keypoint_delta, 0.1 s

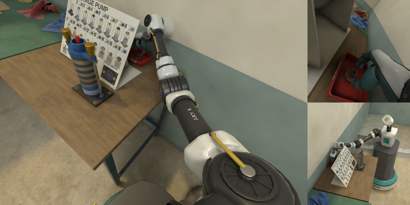R -31 398 701, -13 98 11, -74 -17 64, 39, tips 15 18 124, 23 73 125, 6 73 125, -10 42 63, -21 39 58. Base. Head -42 41. Camera 447, 12 77 63, 99 -15 0

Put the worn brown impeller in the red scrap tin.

R523472482496499503503501497t500503500i500500500m500500500r500500501l500501501 B500500500
